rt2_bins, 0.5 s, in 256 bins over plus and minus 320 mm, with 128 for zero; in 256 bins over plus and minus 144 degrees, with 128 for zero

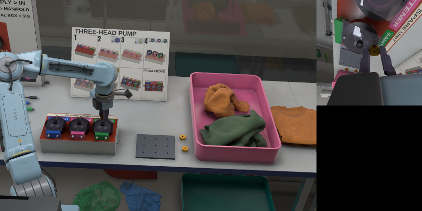R 476 -168 120, 0 0 -100, 80 60 0, 22. Camera -809 -322 1177, 79 -3 -61, 1 -100 5

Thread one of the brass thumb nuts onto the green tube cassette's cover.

0 128 128 128 128 128 127 141
